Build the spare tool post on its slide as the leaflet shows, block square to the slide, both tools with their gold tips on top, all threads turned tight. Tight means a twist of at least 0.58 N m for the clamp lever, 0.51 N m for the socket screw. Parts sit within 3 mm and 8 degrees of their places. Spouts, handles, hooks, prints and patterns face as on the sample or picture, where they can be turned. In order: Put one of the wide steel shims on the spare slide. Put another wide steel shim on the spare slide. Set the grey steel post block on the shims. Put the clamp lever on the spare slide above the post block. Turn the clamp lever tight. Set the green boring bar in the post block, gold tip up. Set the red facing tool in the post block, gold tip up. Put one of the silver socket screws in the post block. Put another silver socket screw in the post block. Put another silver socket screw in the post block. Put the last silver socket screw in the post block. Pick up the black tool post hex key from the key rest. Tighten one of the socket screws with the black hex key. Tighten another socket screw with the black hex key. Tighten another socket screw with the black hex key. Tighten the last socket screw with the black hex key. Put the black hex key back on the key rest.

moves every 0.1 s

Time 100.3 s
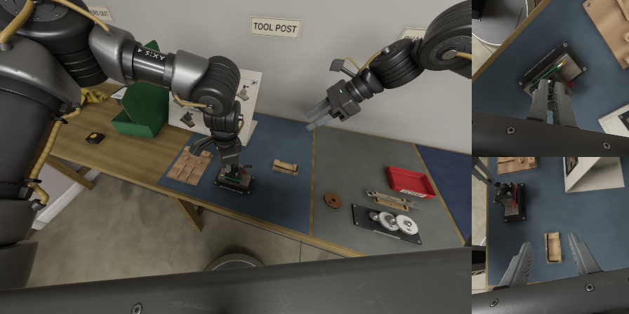C552 R560584351444582513522500597050e642535298 L496614327500600500471500596008e439521321 E496551

L499505500498500500500
L499507500
L499507501
hold
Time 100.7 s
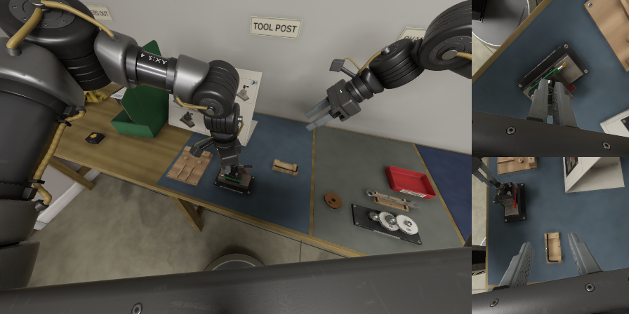C552 R560584351444582513522500597050e642535298 L495616327500600498471502596008e439523322 E496551

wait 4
L499500500
hold
hold
L499504500
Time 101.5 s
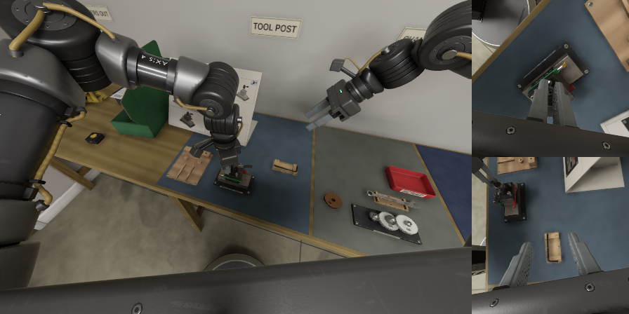C552 R560584351444582513522500597050e642535298 L495617327500600498471502596008e439524322 E496551

L499508500
L499510500
L499508500500500500510
L499505500500499500507
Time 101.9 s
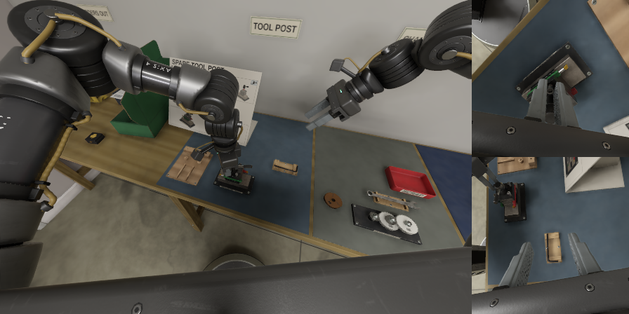C552 R560584351444582513522500597050e642535298 L495620327500600498471502596018e439526323 E496551

hold
hold
hold
hold
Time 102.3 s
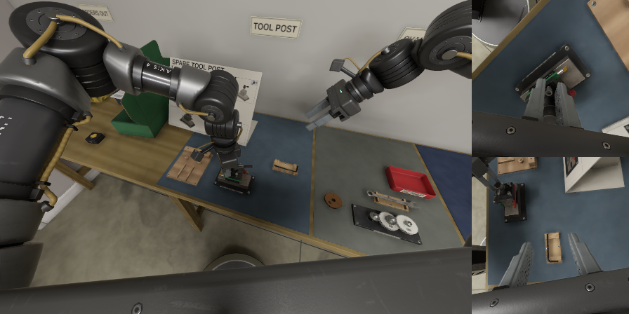C552 R560584351444582513522500597050e642535298 L495621327500600498470502595015e439527323 E496551

hold
R498508499505493497472 L500494500
R496517497510484494500 L498487501500500499535
R494524496515473490500 L491479502501500497500
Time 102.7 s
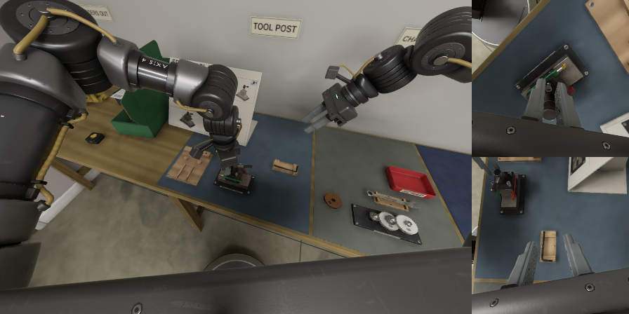C552 R559588350447584512507490599030e641536299 L494617327501600498470502595016e438525323 E496551

R493526495518465487500 L482474505502500495500
R493526495520460486500e486495515 L470469509504499491500e447479487
R494524496519459486500 L460466511505498488500e430482481
R495521496518458486500 L455465512506498485500
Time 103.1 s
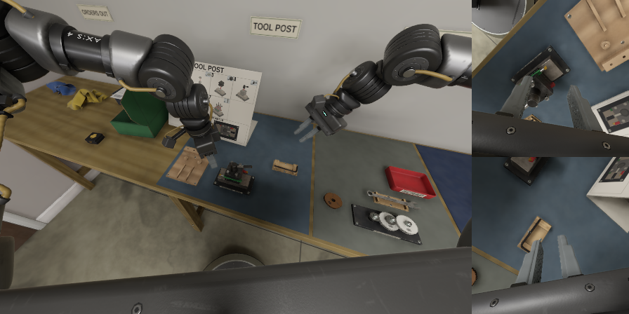C552 R557599349458590509449469580022e636534304 L481604331515599504469501595050e417518318 E496551

R496521496517457486500 L455466512507498483500
R496521497515456487500 L454468513507497482500
R497521497513456487500 L454469514507497482500
R497520496512456488500e479495516 L453471514506498484500
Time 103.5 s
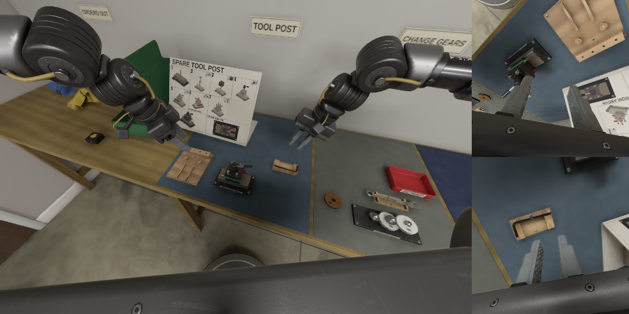C552 R555608347471596506408471526022e629534312 L462590337539591515465499594050e383520302 E496551

R497520496511456488500e480495515 L454474512505498486500
R497520496509455489500e478497516 L459479511504498488500
R497521497507454489500e478498516 L466486509503499491500
R498522497506453489500 L476494507502499495500
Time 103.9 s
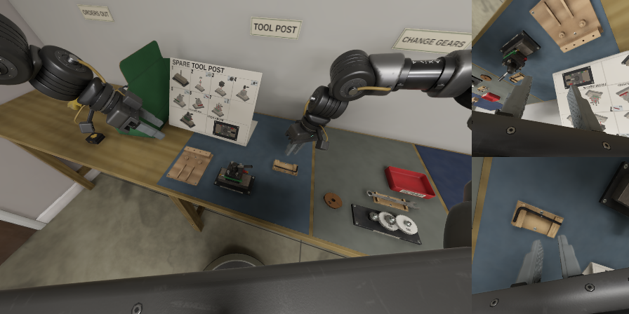C552 R554617346484599503409487460022e620532318 L446583341552583521463500593050e364527286 E496551

R498523497504455490500 L486502504501500498500
R498523497502458491500
R497522498502463492500 L499501501500500500500
R498520498501470494500
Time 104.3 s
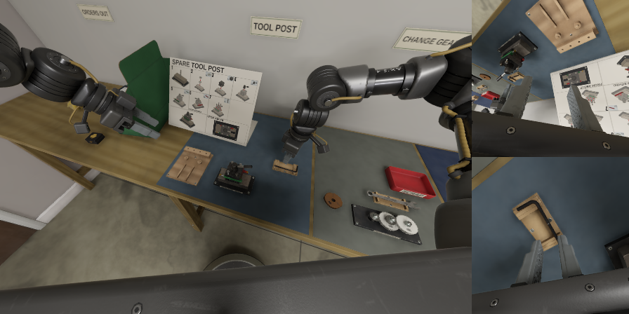C552 R553626345496600501445499416022e610534324 L444584342553582521463500593050e362529283 E496551

R498516498500478495500
R499511498500485497500
R500508499500491498500
R501504499500496499500
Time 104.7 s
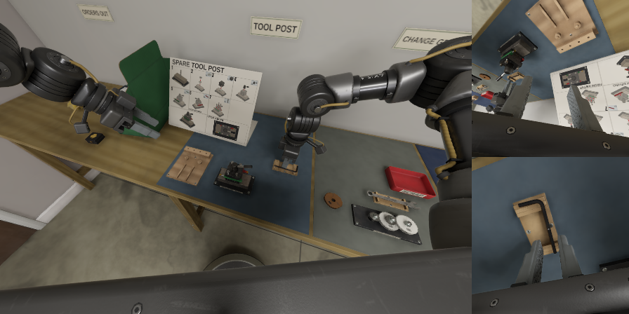C552 R552631344500600500462500407022e605537327 L444584342553582521463500593050e362529283 E496551

hold
R500500500
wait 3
L501500500
hold
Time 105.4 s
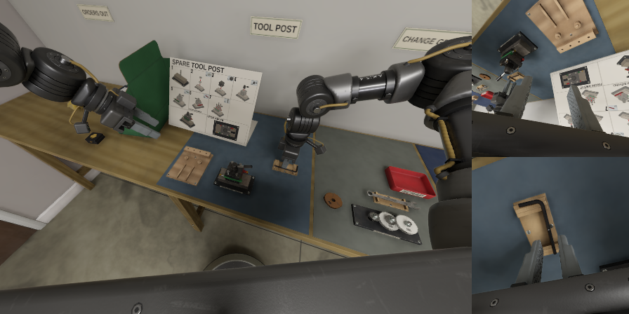C552 R552631344500600500463500407022e605537327 L444584342553582521463500593050e362529283 E496551

hold
hold
R500509500e499502501
R501518500
R501522500
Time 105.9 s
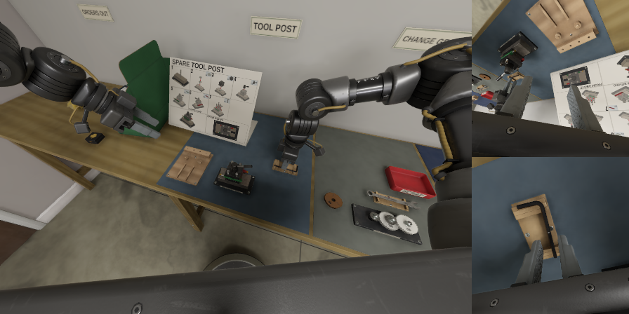C552 R553634344500600500462500407022e604538328 L444583342553582521463500593050e362529284 E496551

R500519500
R500511499
hold
L500500499
